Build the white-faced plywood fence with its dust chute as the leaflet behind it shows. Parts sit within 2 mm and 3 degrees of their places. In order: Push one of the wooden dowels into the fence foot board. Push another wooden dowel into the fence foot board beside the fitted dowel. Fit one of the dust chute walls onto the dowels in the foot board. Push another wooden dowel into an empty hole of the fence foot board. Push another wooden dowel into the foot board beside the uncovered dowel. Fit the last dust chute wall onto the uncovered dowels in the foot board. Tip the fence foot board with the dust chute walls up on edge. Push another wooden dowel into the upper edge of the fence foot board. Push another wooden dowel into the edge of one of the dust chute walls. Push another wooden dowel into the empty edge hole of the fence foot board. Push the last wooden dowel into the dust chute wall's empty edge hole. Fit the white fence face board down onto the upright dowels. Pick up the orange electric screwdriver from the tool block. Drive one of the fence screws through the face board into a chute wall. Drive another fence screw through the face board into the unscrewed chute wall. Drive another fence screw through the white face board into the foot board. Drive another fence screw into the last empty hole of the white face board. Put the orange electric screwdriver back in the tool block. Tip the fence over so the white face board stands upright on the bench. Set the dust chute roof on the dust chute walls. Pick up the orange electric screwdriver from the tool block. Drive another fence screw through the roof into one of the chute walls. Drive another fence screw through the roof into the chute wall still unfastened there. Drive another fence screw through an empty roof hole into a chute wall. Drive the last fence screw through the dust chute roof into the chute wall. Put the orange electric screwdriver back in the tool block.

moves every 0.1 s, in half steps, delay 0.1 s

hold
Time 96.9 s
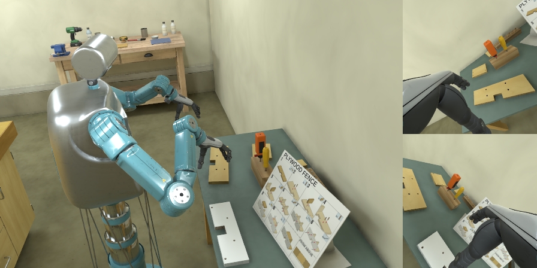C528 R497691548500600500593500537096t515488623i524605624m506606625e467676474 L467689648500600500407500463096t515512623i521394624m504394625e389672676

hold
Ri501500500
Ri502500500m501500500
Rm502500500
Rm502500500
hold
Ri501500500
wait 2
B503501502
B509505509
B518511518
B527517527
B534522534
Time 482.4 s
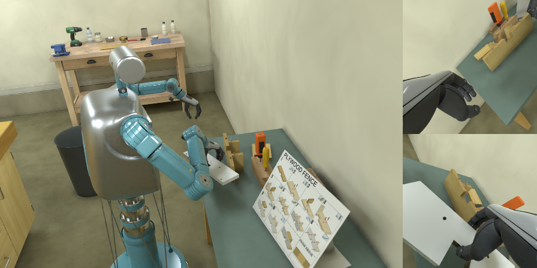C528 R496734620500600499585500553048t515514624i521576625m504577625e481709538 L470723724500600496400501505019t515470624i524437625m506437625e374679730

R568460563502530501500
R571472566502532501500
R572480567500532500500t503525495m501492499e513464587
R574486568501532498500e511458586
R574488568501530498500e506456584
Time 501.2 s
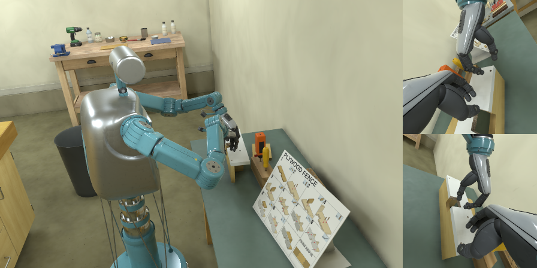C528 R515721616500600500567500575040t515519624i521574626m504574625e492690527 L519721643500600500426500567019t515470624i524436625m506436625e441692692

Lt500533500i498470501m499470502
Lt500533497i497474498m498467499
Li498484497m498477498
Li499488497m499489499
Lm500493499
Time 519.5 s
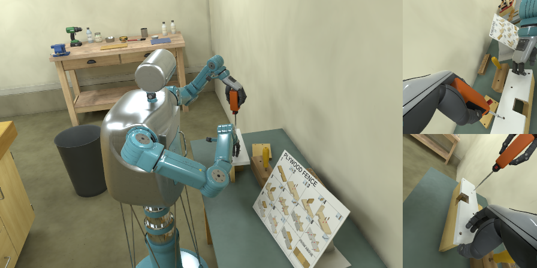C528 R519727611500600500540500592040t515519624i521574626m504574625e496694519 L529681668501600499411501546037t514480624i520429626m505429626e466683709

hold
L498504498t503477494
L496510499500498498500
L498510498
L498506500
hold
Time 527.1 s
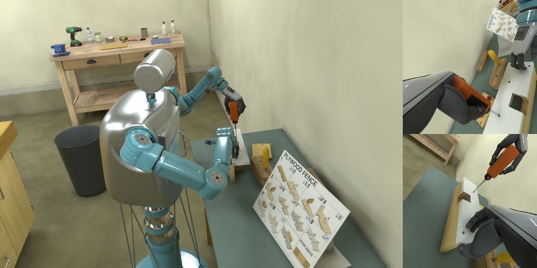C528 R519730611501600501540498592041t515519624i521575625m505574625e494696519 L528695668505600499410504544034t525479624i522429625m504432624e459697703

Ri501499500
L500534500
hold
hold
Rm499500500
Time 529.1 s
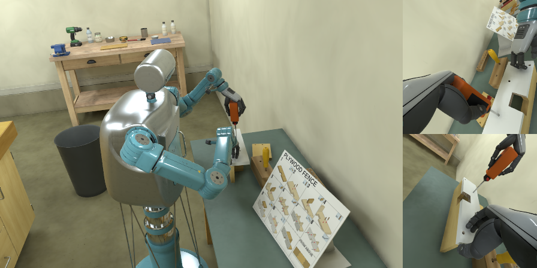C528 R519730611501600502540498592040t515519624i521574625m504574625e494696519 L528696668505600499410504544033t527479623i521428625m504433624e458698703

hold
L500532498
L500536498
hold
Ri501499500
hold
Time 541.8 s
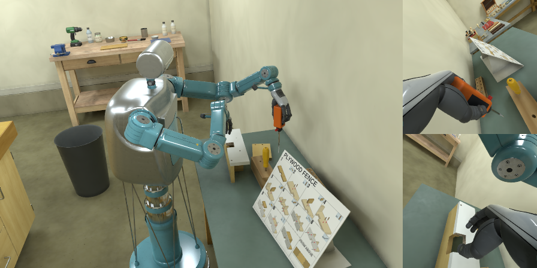C528 R513716654500600499539501592041t515519624i521575626m504575625e493689563 L578688630502600499452502588034t527479624i520428626m504432624e515673688

B485553502
B487546502
B490537502
Lt497476494 B493527501
B495516500
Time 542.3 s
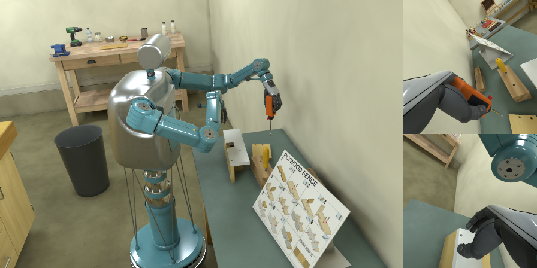C528 R509716683500600499538501592041t515519624i521575626m504575625e490689592 L573687661502600499452502588034t527479624i520428626m504432624e511673717

hold
hold
hold
hold
hold
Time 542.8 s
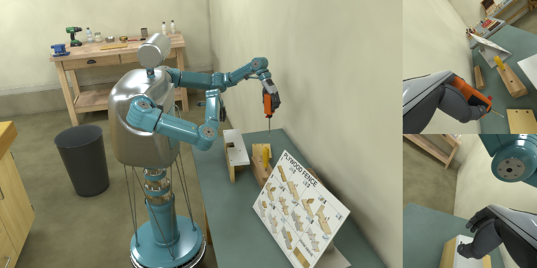C528 R508716686500600499538501592041t515519624i521575626m504575625e489689596 L573688664502600499452502588034t527479624i520428626m504432625e510673721

hold
L500498498
hold
hold
hold
R500502498500502500500 L496496497500502500500
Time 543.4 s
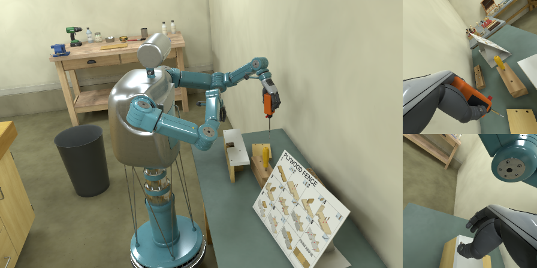C528 R508716687500600499538501592041t515519624i521575626m504575625e489689596 L573688664502600499452502588034t527479624i520428626m504432625e510673721

R503510494500516500500 L480488485500512500500
R509518489500532500500 L458480469500522500500
R510524487500540500500 L437472454500532500500
R510524487500540500500 L422468444500540502500e504490483
R511524489502540500500 L417468438500544502500e504480487
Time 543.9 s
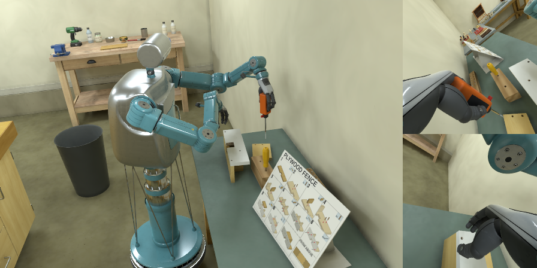C528 R510720685500600499555501584041t515519624i521575626m504575625e487692596 L565684658502600499465502594034t527479624i520428626m504432625e510673720

R511524489500540500500 L415472439500544502500e505476489
R510524487500540500500 L413476439500542502500e505474489
R510522487500538498500 L413478439500540502500e504476483
R507514491500524498500 L418484442500538502500e501486474
L426490447500536502500e498492470
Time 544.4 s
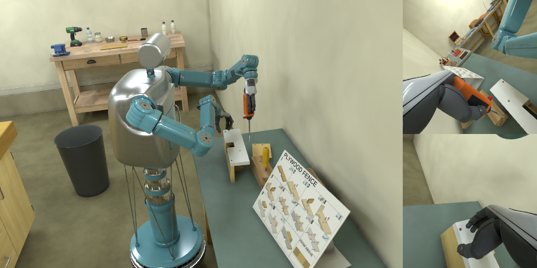C528 R512726682500600500581500558041t515519624i521575626m504575625e484697597 L542678642500600499503501600034t527479624i520428626m504432625e511667716

L451506466500524502500e500492486
L480520487e499504504
L496522499498502500500e499512508
L498516498e499510504
L498506498
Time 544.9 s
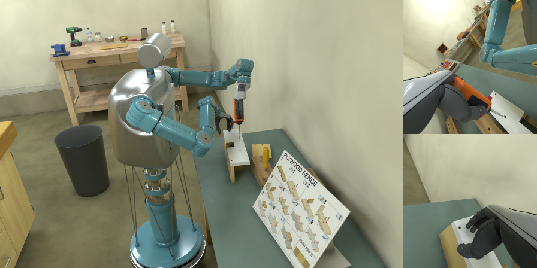C528 R513727681500600500583500555041t515519624i521575626m504575625e484698597 L531680635500600499521501598034t527479624i520428626m504432625e511667713

hold
hold
hold
hold
R498506500 L502508500t499476493
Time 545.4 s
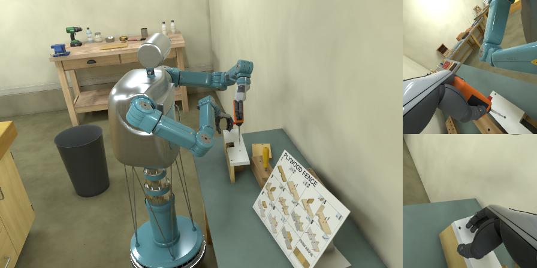C528 R513727681500600500583500555041t515519624i521575626m504575625e484698597 L531681634500600499521502598034t527479624i520428626m504432625e511668713

R498512502 L502516500500500502500
R500514502500500502500 L500516500
R500512500 L500508500
R500512500 L500506500
R500512500 L500508500
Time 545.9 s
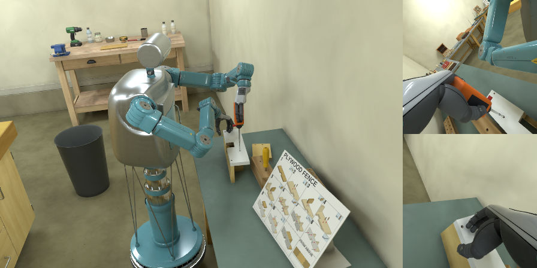C528 R513729681499600500583500555041t515519624i521575625m504575625e483699597 L531685634499600499521502598034t527479624i520428626m504432624e511670714

R498514500 L500514500
R498516498 L500520502
L500520502
L500518502
Rm501501501 L500514500
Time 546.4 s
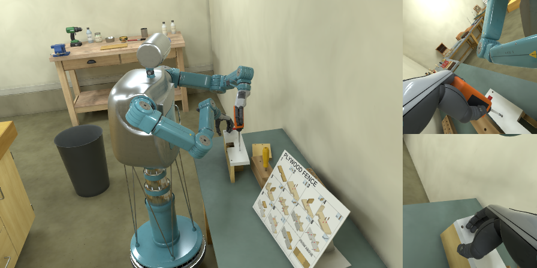C528 R513730682501600502583498555040t515519624i521573625m504574625e483699597 L531689634499600499521502598034t527479624i520428626m504432624e510672714

L502510502
L502512502
Ri501502501m500502501 L503516504
L503522504
Rm500502501 L503524504
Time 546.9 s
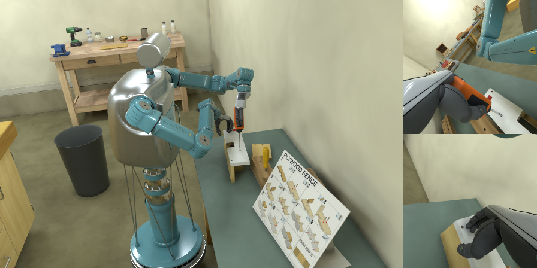C528 R513730682501600501583498555040t515519624i521574625m504574625e483700597 L531691635499600498521502598034t528479624i520428626m504433624e510674715

L503526504t490477495i500517496m501506499
hold
hold
Ri501502500
Lt495464488i500525492m500511496
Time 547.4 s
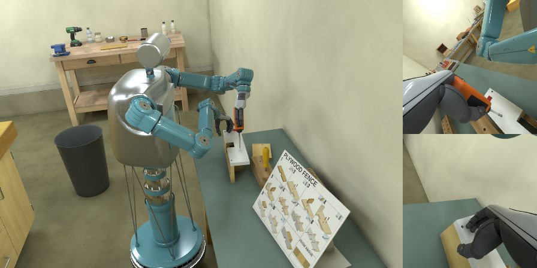C528 R513730682501600502583498555040t515519624i521574625m504574625e482700596 L531691635499600498521503598035t525480624i520428626m504432625e510674715

L503526504t497453479i500533487m500516494
Lt497452478i500534487
L504526501i501534487
L504526501m502515494
L504526501
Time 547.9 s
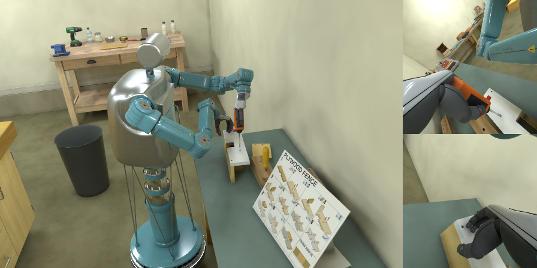C528 R513730682501600501583498555041t515519624i522575625m504574625e483700597 L531691635499600498521502598033t526478624i518428625m503433624e510674715

hold
L502528502
Ri500500501
L503528504
L503528504
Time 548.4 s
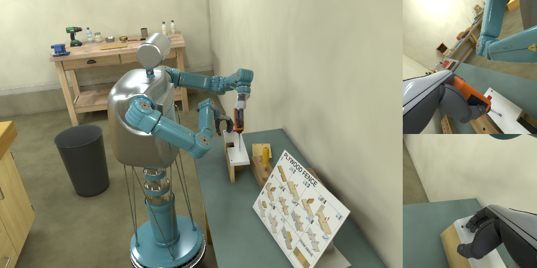C528 R513730682501600501583498555041t515519624i522575625m504574625e483700597 L531692635499600498520502598033t526478624i520428625m504433624e510675715

Rm500502501 L502528502
L502530502
hold
L503530504
hold
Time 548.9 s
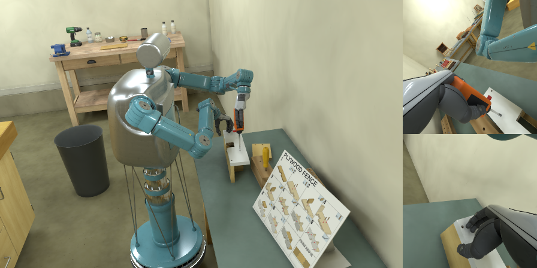C528 R513730682501600502583498555041t515519624i521575626m504574625e483700597 L531692635499600498520502598033t526478624i520428625m504433624e510675715

L502530502
L502530502
L502530502
Ri499500500 L503532504
hold
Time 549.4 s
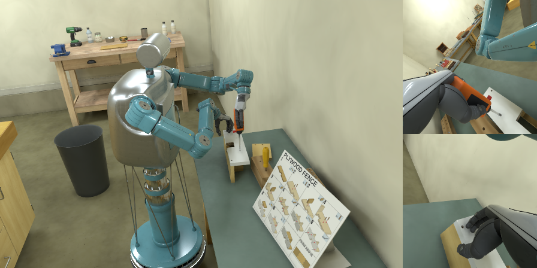C528 R513730682501600502583498555041t515519624i521575626m504574625e483700597 L531693635500600498520502598033t527478624i520428625m504433624e510675715

hold
L502532502
Ri500499500 L502532502
L502532502
hold
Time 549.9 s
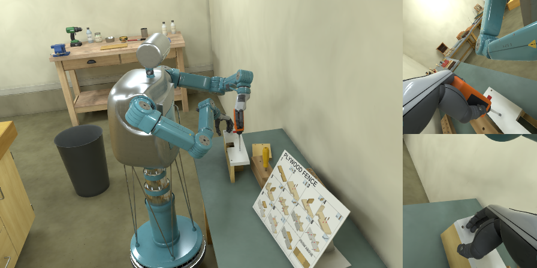C528 R512730682501600502583498555041t515519624i520575626m504575625e483700597 L531693635500600498520502598033t527478624i520428625m504433624e509676716

Ri501499500 L502532502
hold
Ri501499499 L502532502
hold
hold
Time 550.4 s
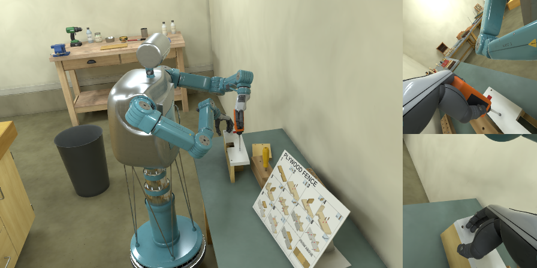C528 R513730682501600501583498555041t515519624i521574625m504575625e483700597 L531694635500600498520502598033t527478624i520428625m504433624e509676716

hold
Ri500500501
hold
L501530504
L501532504
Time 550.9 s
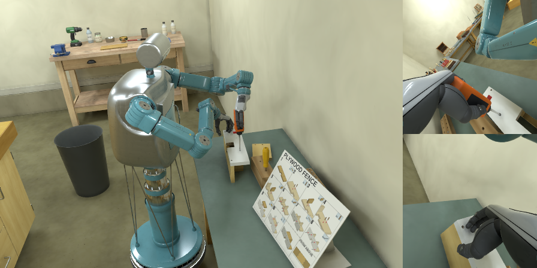C528 R513730682501600501583498556040t515519624i521574625m504575625e483700597 L531694635500600498520502598033t527478624i520428625m504433624e509676716

hold
L502532502
L502532502
hold
Ri499501500 L500532502
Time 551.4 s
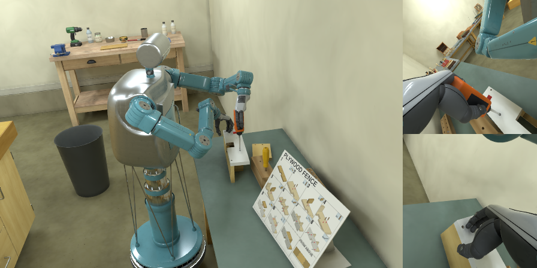C528 R513730682501600501583498555040t515519624i521574625m504575625e483700597 L531695635500600498520502598033t527478624i520428625m504433624e509676716

Rm500501502 L500532502
L503534504
hold
hold
L500534502
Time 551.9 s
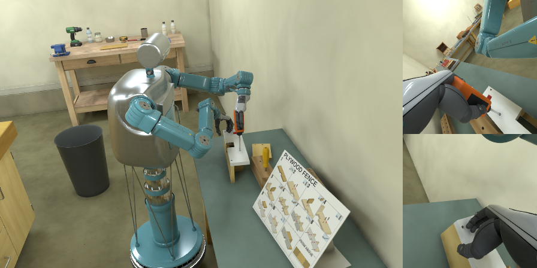C528 R513730682501600501583498556040t515519624i521574625m504574625e483700597 L531695635500600498520502598033t528478624i520428625m504433624e509676716

hold
Ri501501501
L502534502
hold
Rm500501501
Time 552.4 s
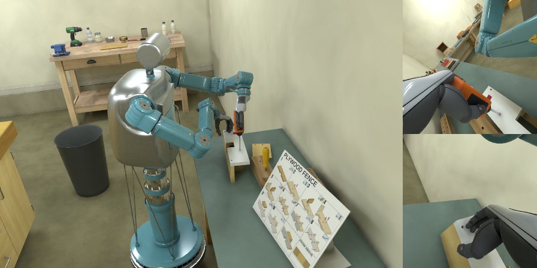C528 R513729682501600501583498556041t515519624i521574626m504574626e483699597 L531695635500600498519502598033t528478624i520428625m504433624e509677716

L500534502
Ri500501500
L501534504
hold
hold
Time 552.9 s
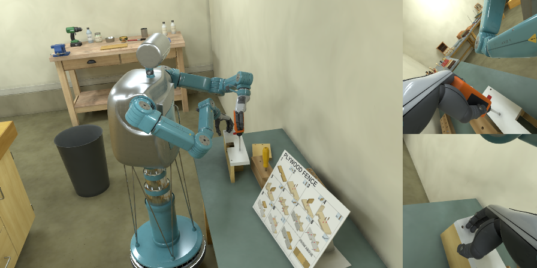C528 R513729682501600501583498556041t515519624i521574626m504574626e483700597 L531696635500600498519502598033t528478624i520428625m504433624e509677716

L502534502
Ri500501500
L500534502
Rm500501500
L501536504
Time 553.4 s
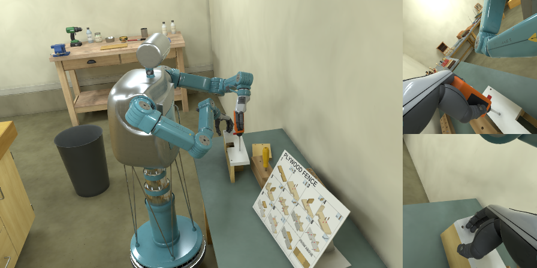C528 R513730682501600501583498556041t515519624i521574626m504574625e483700597 L531696635500600498519502598033t528478624i520428625m504433624e509677716

Ri501501500
hold
hold
hold
hold
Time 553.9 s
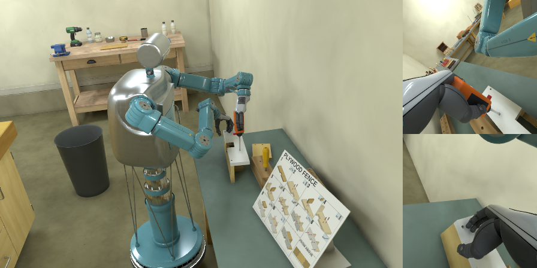C528 R513730682501600501583498555041t515519624i521575625m504575625e483700597 L531696635500600498519502598033t528478624i520428625m504433624e509677716

Ri501500500
Ri500499500m499500501
hold
L500534502
hold
hold
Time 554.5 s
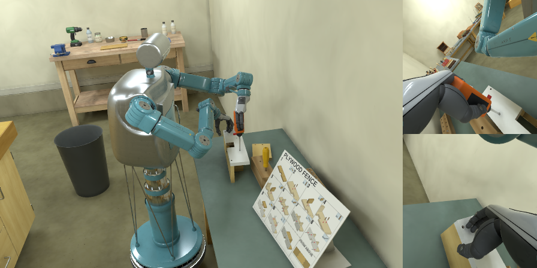C528 R513730682501600501583498555041t515519624i521575625m504575625e483700597 L531696635500600497519503598032t529478624i520428625m504434624e509677716

hold
Rm500500502 L500536502
hold
hold
Rm501500501 L500520500t493455480i500532488m501513495
L500506498t492462485i500527490m501511496
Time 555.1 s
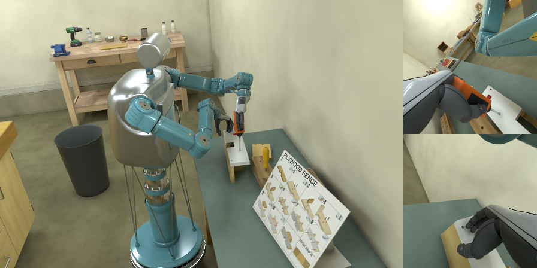C528 R513730682501600501583498556040t515519624i521574625m504574625e483700597 L531696635500600498519502598032t529478624i519428625m504434624e509677716

L500496498t492466488i502524492m501509497
Ri500501500 L500486498t492469490i505522494m501508497
L500480500t493471491i503521494
L500476500t494472492i501520495m501509497
Ri499501501 L502482500500502500500t497473492i500519495
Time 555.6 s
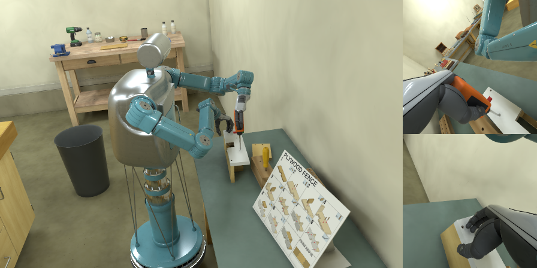C528 R513730682501600501583498556040t515519624i521574625m504574625e483700597 L531693634499600499521501598035t523479624i521428626m504431625e509676715

Rm500501502 L502488500t499474493i499518495m500509497
Lt500474493
Lt501475493i499517495
hold
Rm500502501 Lt501475493
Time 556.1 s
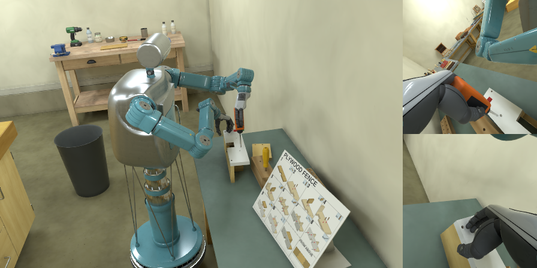C528 R513729682501600501583498556040t515519624i521574626m504574626e483699597 L531691634499600499522501598035t523480624i520428625m503431625e510674714

Ri500502500 Li500517496
Lt501476494
hold
hold
hold
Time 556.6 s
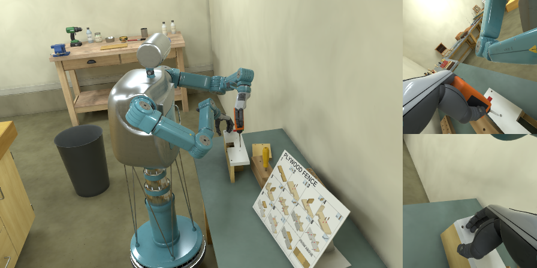C528 R513730682501600501583498556040t515519624i521574625m504574625e483699597 L531691634499600499522501598035t525480624i520428626m503432625e510674714

Lt501476494m501508498
L504500499
hold
Rm499502501 L502500500t501476493
Ri501502500
hold
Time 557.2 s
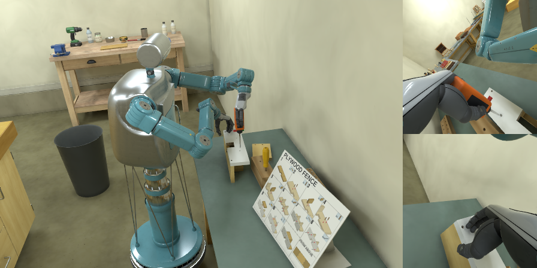C528 R513730682501600501583498556040t515519624i521574625m504574625e483699597 L532691634499600499522501598035t526480624i520428626m504432625e510674714

hold
R499504496m500502501 L505490520500484500500
R499492496i500501500 L505480538500468500500t501476494m500507497
R498482500 L506474548500458500500
R492472503i500499500m500499500 L506474548500456500500
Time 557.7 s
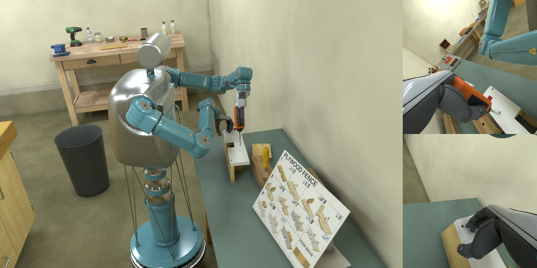C528 R513729681500600500583500556042t515519624i522576625m504576626e483699597 L532690638499600499510501599034t527479624i520428626m504432625e510674719

R476462503e520468501 L504474548500456500500
R460454505i500499500m500498499e530450500 L505474550500458500500
R456456506e531448502 L506474548500460500500
R460462505e523456505 L506478542500462502500
R476478503e513474504 L503486526500476502500
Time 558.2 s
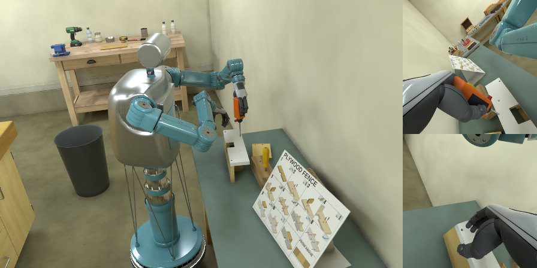C528 R506719682500600500583500555041t515519624i522575625m504574625e488690598 L534683651500600499471501596034t529479624i520428626m504433625e508673732

R492492501 L501494510500492500500
hold
hold
hold
hold
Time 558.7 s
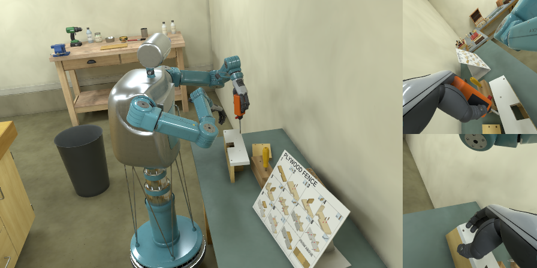C528 R503716683499600500583500555041t515519624i522575625m504574625e490687598 L534682654500600498461501592034t529479624i520428626m504433625e508673735

hold
L498498498
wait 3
B501497498
B505488491
B510476482
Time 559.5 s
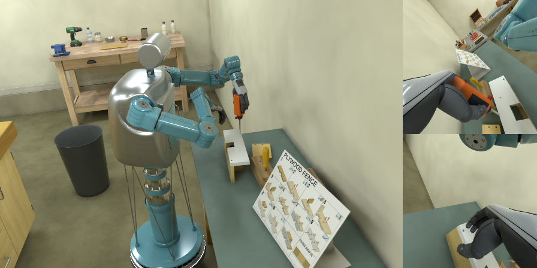C528 R503716682499600500583500555041t515519624i522575625m504574625e490687598 L534682654500600498462502592034t529479624i520428626m504433625e508673734

B514464474
B518454468
B520448463
B521445460
B521444460
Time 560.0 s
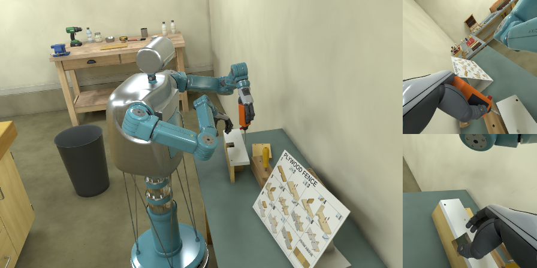C528 R510716651499600500589500546041t515519624i522575625m504574625e488687568 L538682619500600498472502596034t529479624i520428626m504433625e520673702

B520447462
B518454466
B515463472
B510473480
B505485489
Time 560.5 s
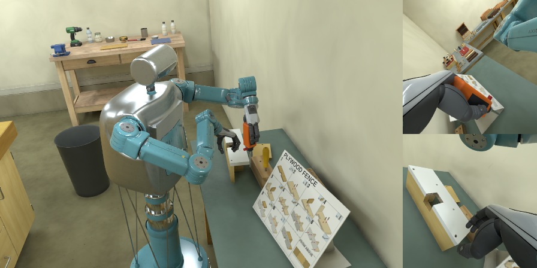C528 R514716608499600501594500534041t515519624i521575625m504574625e481687530 L537682573500600499485501599034t529479624i520428626m504433625e532672658

hold
hold
hold
hold
R498500496
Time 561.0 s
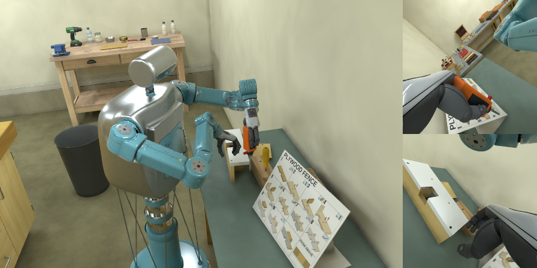C528 R514716604499600500595500532041t515519624i521575625m504574625e479687525 L537682568500600498487501599034t529479624i520428626m504433625e532673652

hold
hold
hold
hold
L518504512500484500500
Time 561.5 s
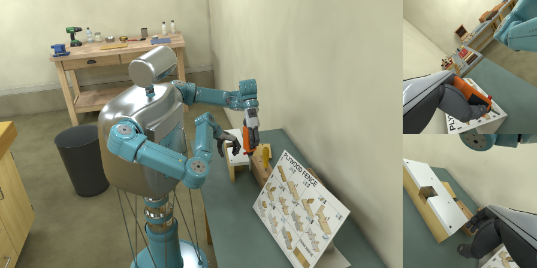C528 R514716603499600500595500532041t515519624i521575625m504574625e479687525 L537682567500600498487501599034t529479624i520428626m504433625e532673652

L539510525500466500500
L551514533500456500500
L553514534500452500500
L555514533500450500500
L555514533500452500500
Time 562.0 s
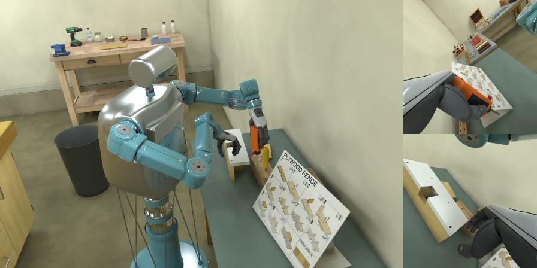C528 R514716603499600500595500532041t515519624i521575625m504574625e479687525 L546685573500600498459501591034t529479624i520428626m504433625e532674658

L553516534499452498500
L553516534499452498500
L553514532500452500500
L555514533500452500500
L555514533500450500500
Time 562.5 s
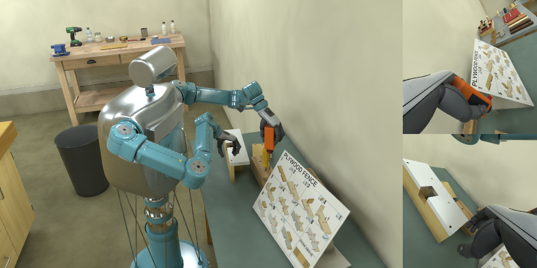C528 R514716603499600500595500532041t515519624i521575625m504574625e479687525 L561689582501600498424502564034t529479624i520428626m504433625e531675663

L553514534500452500500
L553516532501452497500
L553516534501452497500
L555514533500452500500
L555514533500452500500
